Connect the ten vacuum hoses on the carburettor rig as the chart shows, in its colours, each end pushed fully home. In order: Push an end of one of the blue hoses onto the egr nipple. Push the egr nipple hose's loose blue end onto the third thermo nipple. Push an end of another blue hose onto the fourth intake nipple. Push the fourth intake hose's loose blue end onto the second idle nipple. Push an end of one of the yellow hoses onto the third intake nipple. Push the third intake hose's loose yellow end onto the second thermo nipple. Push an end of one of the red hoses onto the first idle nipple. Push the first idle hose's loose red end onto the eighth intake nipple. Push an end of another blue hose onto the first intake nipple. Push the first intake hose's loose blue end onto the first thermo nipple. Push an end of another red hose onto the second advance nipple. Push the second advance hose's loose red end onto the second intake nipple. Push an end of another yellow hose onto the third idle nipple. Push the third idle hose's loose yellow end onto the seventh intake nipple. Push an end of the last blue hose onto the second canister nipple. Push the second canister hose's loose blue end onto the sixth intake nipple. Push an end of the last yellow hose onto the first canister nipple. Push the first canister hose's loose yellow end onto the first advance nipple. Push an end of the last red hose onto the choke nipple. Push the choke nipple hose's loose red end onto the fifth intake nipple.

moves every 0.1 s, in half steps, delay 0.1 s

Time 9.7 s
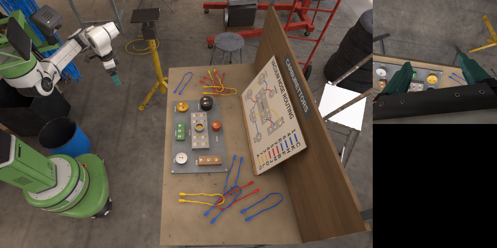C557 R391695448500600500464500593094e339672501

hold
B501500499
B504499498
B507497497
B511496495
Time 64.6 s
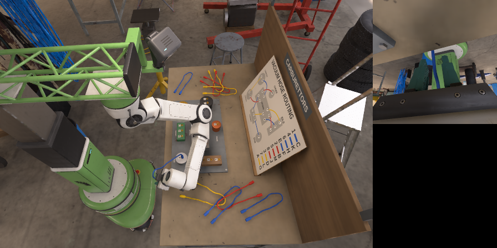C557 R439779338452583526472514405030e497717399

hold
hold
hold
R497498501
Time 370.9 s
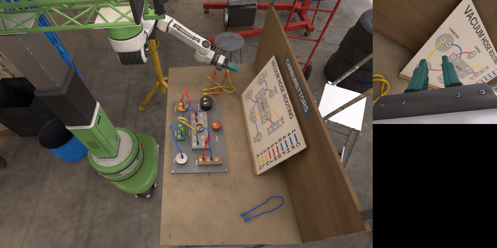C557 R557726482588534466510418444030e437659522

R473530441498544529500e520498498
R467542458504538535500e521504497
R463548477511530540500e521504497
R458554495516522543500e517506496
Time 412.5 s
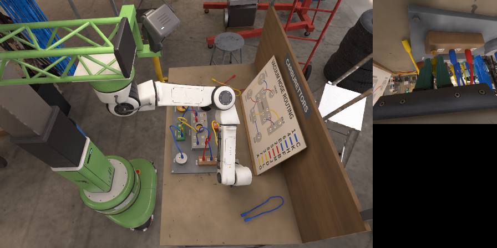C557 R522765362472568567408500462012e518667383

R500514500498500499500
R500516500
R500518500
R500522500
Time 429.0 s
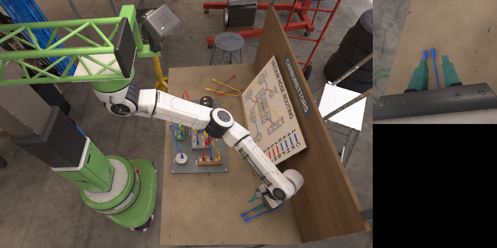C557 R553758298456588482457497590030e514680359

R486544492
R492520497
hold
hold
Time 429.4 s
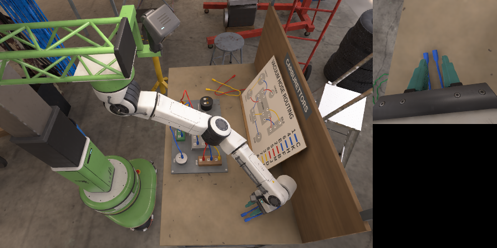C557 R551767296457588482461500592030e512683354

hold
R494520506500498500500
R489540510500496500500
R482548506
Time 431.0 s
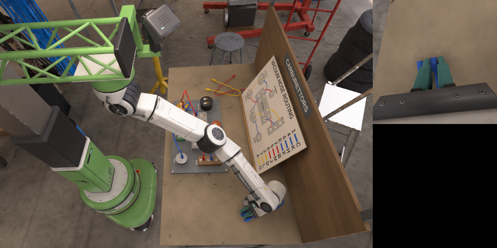C557 R545781295457588481460500591013e507689349

hold
hold
R501488498
R502466497
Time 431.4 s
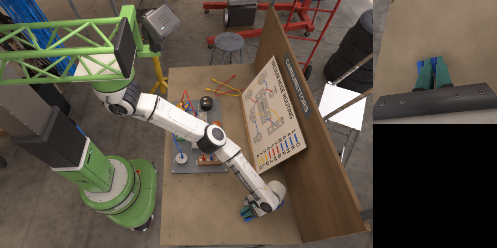C557 R545781294457588481460500591012e507689348

R502446497501498498500
R500440500501496498500
R500434504501492498500
R499426506503488499500e511484566
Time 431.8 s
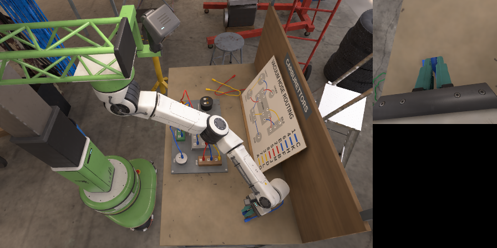C557 R546770294459589481458500591012e510687358

R499418509505484496500e512482568
R501412510504480493500e512478568
R500410514504476493500
R498408518507472493500
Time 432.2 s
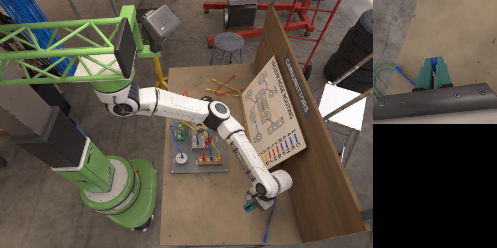C557 R546753296465591478446499584012e513683373

R499412521509468494500
R501416522510468492500
R500420526510468492500
R499424528510466492500
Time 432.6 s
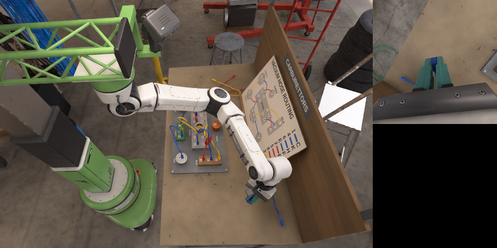C557 R546734300476594477428498570012e515676386

R502432532511466493500
R502438534512468496500e500472531
R502444539514468497500
R501450540514466497500
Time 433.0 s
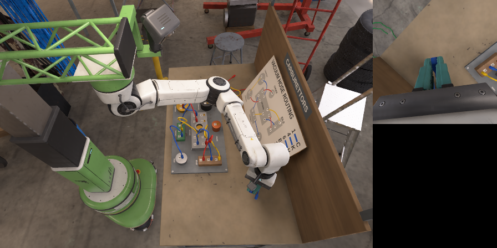C557 R546720307485597480414497550012e515669394

R501452543515466495500
R501452543517468496500
R501450543515468498500
R501452543515468498500
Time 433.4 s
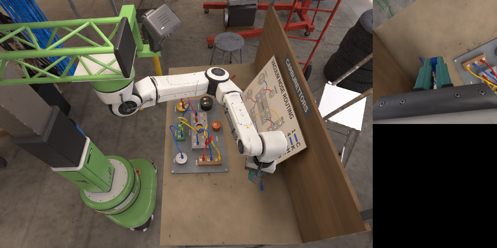C557 R546710317492599489404496527012e515662400

R500452545514468497500
R501452543515468495500
R501452540514470497500e499436521
R498458537513472499500e498430518
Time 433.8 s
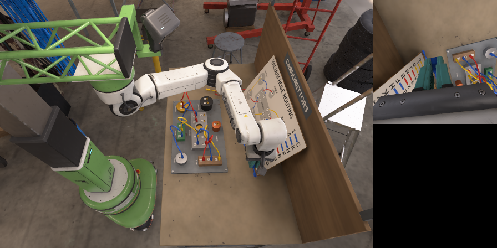C557 R547700326497600498400497503012e514654405

R499464532513476499500e497452512
R500470526510480499500e499462506
R500478519508486498500e497454505
R500484514506490499500e495456508
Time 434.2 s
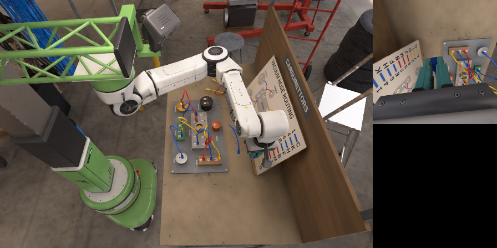C557 R547693332498600505401499486012e514642408

R499490509503492499500e497474505
R500494504e498488503
hold
hold
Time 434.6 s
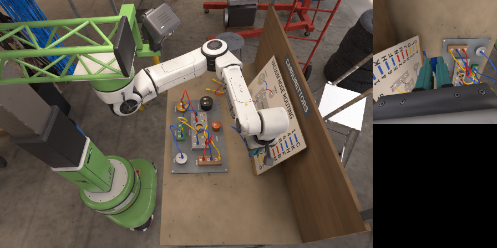C557 R547691334498600507402499482012e513636409

hold
R500498500
hold
hold
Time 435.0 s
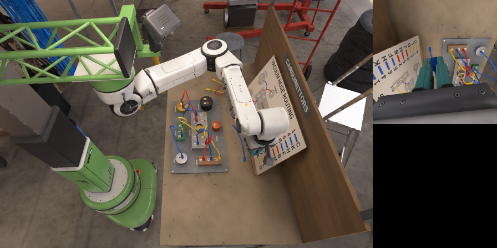C557 R547691334498600507402499482012e513636409

hold
hold
hold
hold
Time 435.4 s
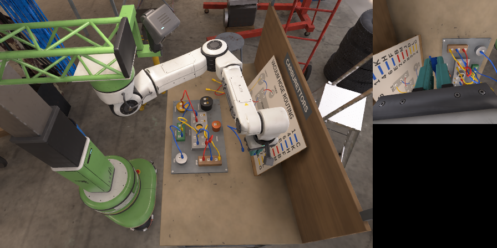C557 R547691334498600507402499482012e513636409

hold
hold
hold
hold
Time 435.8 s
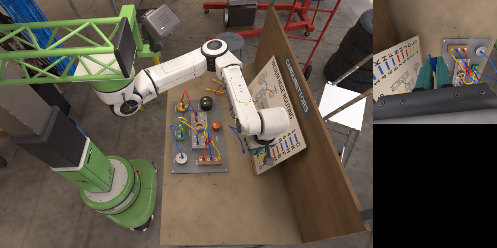C557 R547691334498600507402499482012e513636409

hold
hold
hold
hold
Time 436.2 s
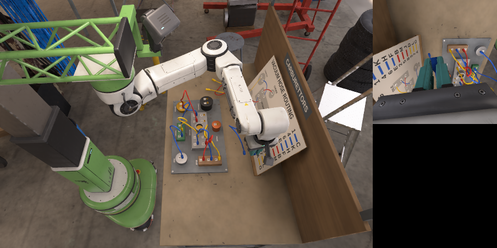C557 R547691334498600507402499482012e513636409

hold
hold
hold
hold
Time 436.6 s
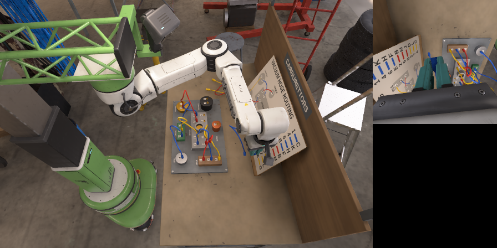C557 R547691334498600507402499482012e513636409

hold
hold
hold
hold
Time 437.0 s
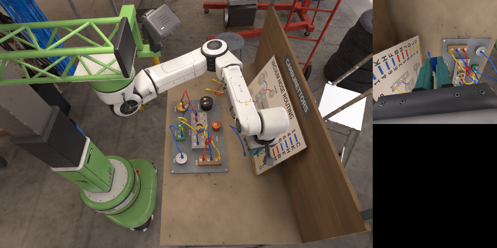C557 R547691334498600507402499482012e513636409

hold
hold
hold
hold
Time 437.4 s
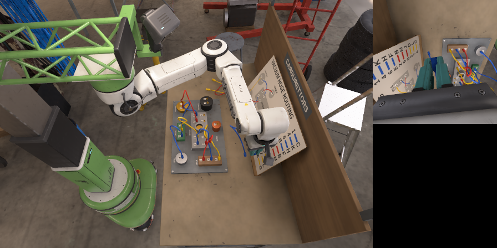C557 R547691334498600507402499482012e513636409

hold
hold
B500505500
B500513500
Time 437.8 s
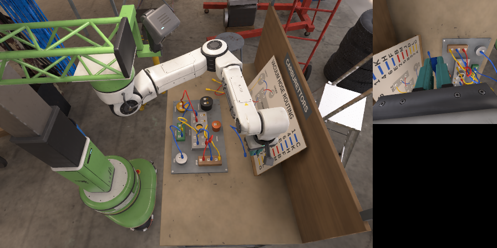C557 R547691334498600507402499482012e513636409

B500523500
B500531500
B500539500
B499545500
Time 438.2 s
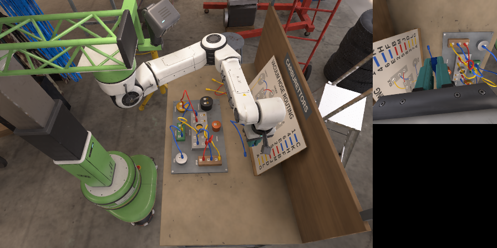C557 R547691345498600507402499482012e513636418

B499550500
B500554500
B500556500
B500556500
